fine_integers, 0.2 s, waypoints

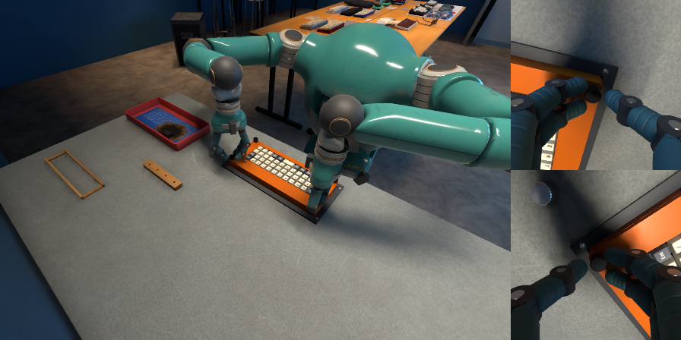R 516 -140 47, 0 -1 -100, -85 53 -1, 16, tips 0 -17 146, 12 16 147, -12 16 147. L 515 134 48, 0 0 -100, 98 19 0, 15, tips 0 17 145, 12 -16 146, -12 -16 146. Base. Camera 889 248 501, -56 -45 -69, -63 77 1
51555,-14000,4714,15215,-27422,141,1562,0,-1665,14557,1151,1602,14674,-1152,1612,14664,51529,13438,4778,-19994,-24210,50,1538,0,1672,14515,1151,-1569,14605,-1151,-1584,14627,0,0,0

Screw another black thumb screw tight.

51509,-13867,4714,21613,-22757,159,1594,0,-1668,14491,1151,1637,14686,-1151,1542,14713,51480,13568,4778,-13423,-28394,55,1560,0,1689,14517,1152,-1656,14639,-1152,-1508,14697,-5,2,1
